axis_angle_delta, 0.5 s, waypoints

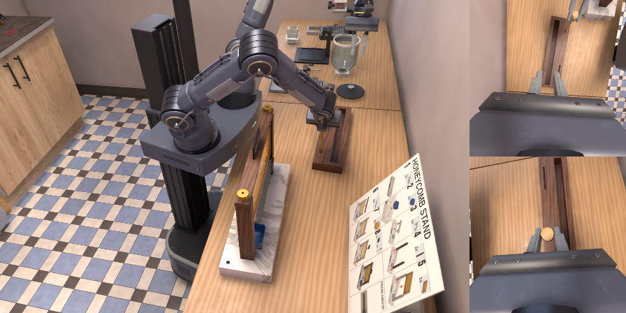R 423 130 159, -11 58 -81, 98 19 0, 25. L 454 370 338, 9 -38 -92, -97 -26 1, 22. Base. Camera 696 -937 981, -39 64 -66, 88 47 -6

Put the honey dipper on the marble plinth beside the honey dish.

right position: -11.4 -4.3 9.5; rotation: -0.08 0.33 0.94 0.1; gripper: 1.6
left position: 0.0 0.0 0.0; rotation: 0.75 0.37 0.54 0.1
base: 0.0 0.0 0.0
